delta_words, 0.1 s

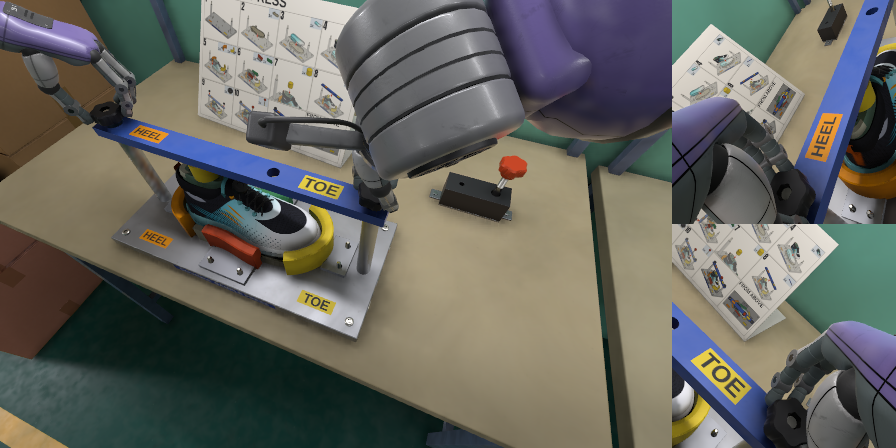R 38 274 243, -1 100 1, 14 -1 99, 23, tips -13 30 118, 27 61 124, 6 74 126, -13 67 122. L -339 273 400, 1 100 0, -91 0 -42, 36, tips 15 -21 124, 21 -73 126, 4 -71 125, -13 -65 122. Base. Head 0 54. Camera 491, 0 81 58, 100 0 0

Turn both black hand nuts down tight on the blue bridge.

R right 10 up 1 tipnear 1 cw 2 tipright 1 open 4t501497501i499502499m500501500r500502500 L right 3 up 1 near 1 tipaway 0 open 2t500501500i500498500m500498500r500497500 B500500500
